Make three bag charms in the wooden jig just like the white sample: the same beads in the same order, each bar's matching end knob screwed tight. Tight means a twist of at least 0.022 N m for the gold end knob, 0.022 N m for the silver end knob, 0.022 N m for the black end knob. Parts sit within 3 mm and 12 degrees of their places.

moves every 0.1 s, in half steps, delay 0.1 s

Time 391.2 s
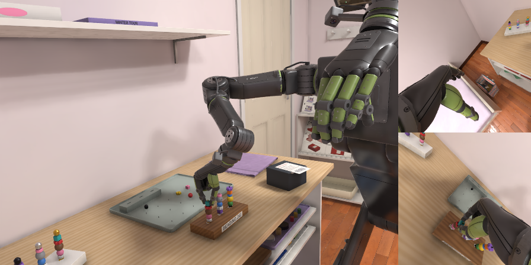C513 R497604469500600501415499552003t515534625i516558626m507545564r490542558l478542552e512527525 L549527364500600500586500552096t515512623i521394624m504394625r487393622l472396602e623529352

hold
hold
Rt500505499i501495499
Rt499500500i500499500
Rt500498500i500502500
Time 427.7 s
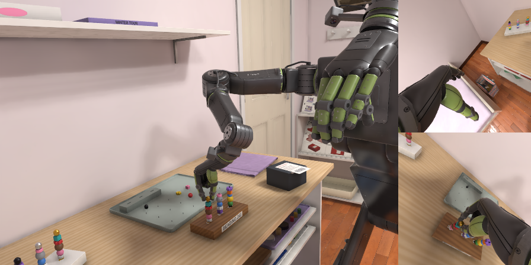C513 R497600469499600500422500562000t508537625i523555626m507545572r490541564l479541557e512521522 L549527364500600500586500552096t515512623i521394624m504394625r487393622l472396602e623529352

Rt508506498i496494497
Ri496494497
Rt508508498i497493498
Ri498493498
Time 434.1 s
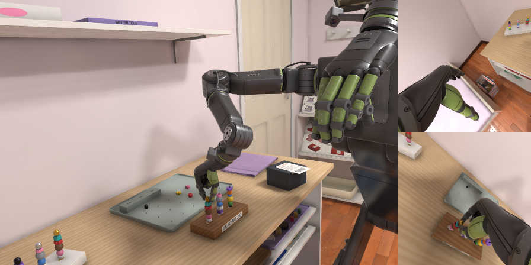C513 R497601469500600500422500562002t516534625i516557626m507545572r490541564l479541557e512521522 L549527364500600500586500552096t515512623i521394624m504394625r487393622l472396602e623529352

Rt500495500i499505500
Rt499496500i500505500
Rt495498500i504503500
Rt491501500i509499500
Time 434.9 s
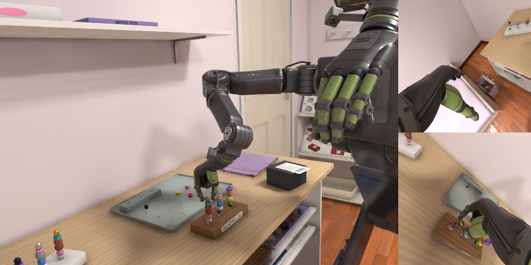C513 R497601469500600500422500562000t503536625i527556626m507545572r490541564l479541557e512521522 L549527364500600500586500552096t515512623i521394624m504394625r487393622l472396602e623529352

Rt508509499i495491498
Rt508505499i496494498
hold
Rt507504499i497495498
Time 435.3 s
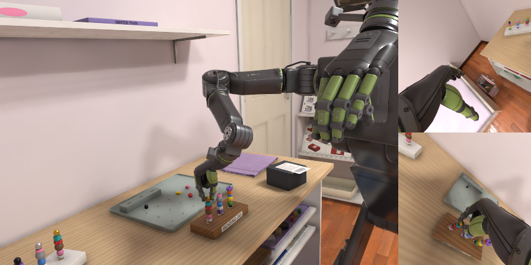C513 R497601469499600500422500562000t507537625i524554626m507545572r490541564l479541557e512521522 L549527364500600500586500552096t515512623i521394624m504394625r487393622l472396602e623529352

Rt507505499i496495498
Rt508506498
Rt508506498i496494497
Rt508507497i497493497
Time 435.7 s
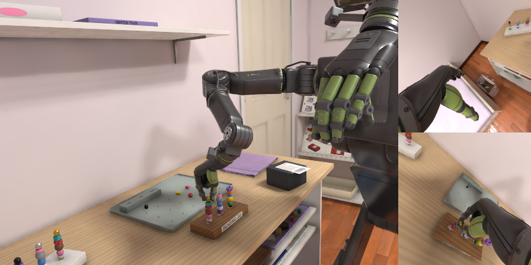C513 R497601469499600500422500562001t511535625i520556626m507545572r490541564l479541557e512521522 L549527364500600500586500552096t515512623i521394624m504394625r487393622l472396602e623529352

Rt507508497i497493497
hold
Rt502499500i498502500
Rt501496500i499505500
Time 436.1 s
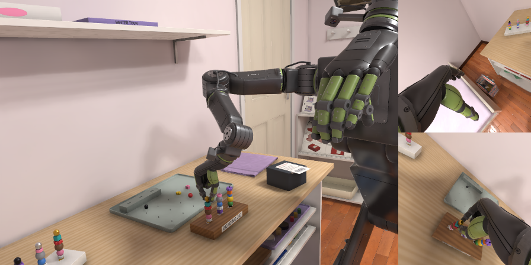C513 R497601469500600500422500562002t516534624i516557626m507545572r490541564l479541557e512521522 L549527364500600500586500552096t515512623i521394624m504394625r487393622l472396602e623529352

Rt500495500i499505500
Rt497497500i502504500
Rt492500500i507501500
Rt489504500i511497500
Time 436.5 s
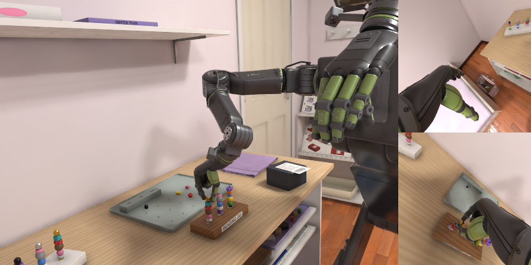C513 R497601469500600500422500562009t512530625i518562626m507545572r490541564l479541557e512521522 L549527364500600500586500552096t515512623i521394624m504394625r487393622l472396602e623529352

Rt489506500i510494500
Rt495507500i504493500
Rt502508500i499492499
Rt507509499i495491498
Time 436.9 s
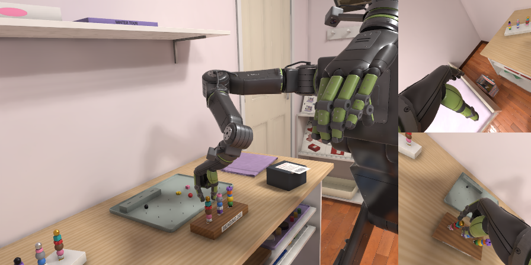C513 R497601469500600500422500562000t504537625i527555626m507545572r490541564l479541557e512521522 L549527364500600500586500552096t515512623i521394624m504394625r487393622l472396602e623529352

Rt509506499
Rt507504499
Rt507504499i497495498
Rt507504499i497495498
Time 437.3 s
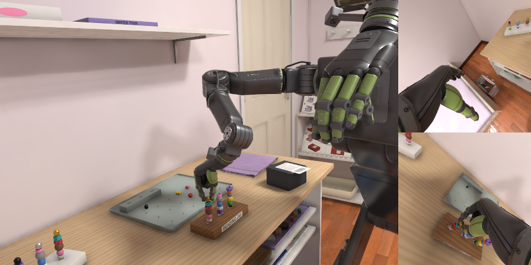C513 R497601469499600500422500562000t507537625i524555626m507545572r490541564l479541557e512521522 L549527364500600500586500552096t515512623i521394624m504394625r487393622l472396602e623529352

Rt507505498i496494497
Rt508506498i496494497
Ri496494497
Rt508508498i497493498
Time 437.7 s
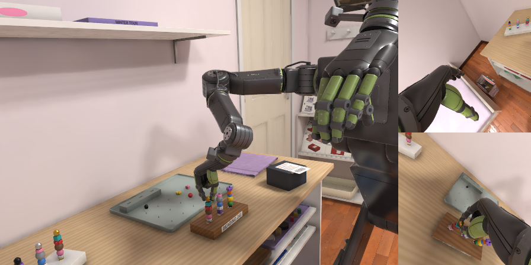C513 R497601469500600500422500562001t511535625i519557626m507545572r490541564l479541557e512521522 L549527364500600500586500552096t515512623i521394624m504394625r487393622l472396602e623529352

hold
Rt503499500i498501500
Rt501497500i499503500
Rt501495500i499505500
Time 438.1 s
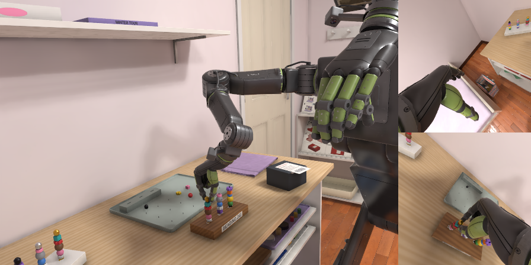C513 R497601469500600500422500562004t516533625i516559626m507545572r490541564l479541557e512521522 L549527364500600500586500552096t515512623i521394624m504394625r487393622l472396602e623529352

Rt499496500i500504500
Rt494498500i505502500
Rt489502500i509498500
Rt488505500i511495500
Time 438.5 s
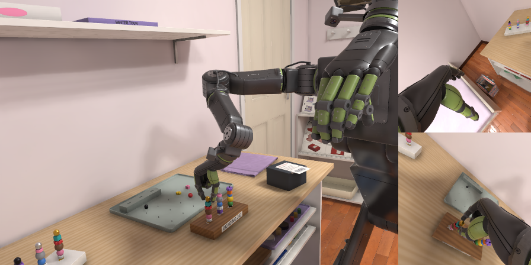C513 R497601469500600500422500562008t510530625i520562626m507545572r490541564l479541557e512521522 L549527364500600500586500552096t515512623i521394624m504394625r487393622l472396602e623529352

Rt493507499i507494499
Rt499508499i501493499
Rt505509499i496491498
Rt507509499i495491498
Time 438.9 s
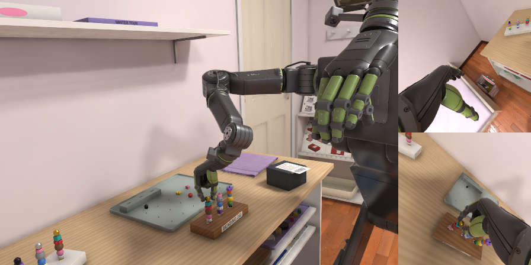C513 R497601469500600500422500562000t505538624i526554626m507545572r490541564l479541557e512521522 L549527364500600500586500552096t515512623i521394624m504394625r487393622l472396602e623529352

Rt508505500i497495499
R503500501i497495498
Rt508504499i497495498
R501500502t508505498i496495497
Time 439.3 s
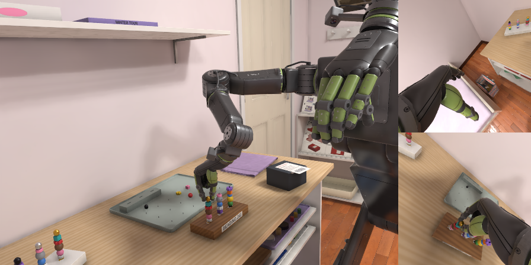C513 R497601469499600500422499562000t507537625i523555626m507545572r490541564l479541557e512521522 L549527364500600500586500552096t515512623i521394624m504394625r487393622l472396602e623529352

Rt508505498i496494497
Rt508506497i496494497
Rt508507498i497493498
Ri498493498
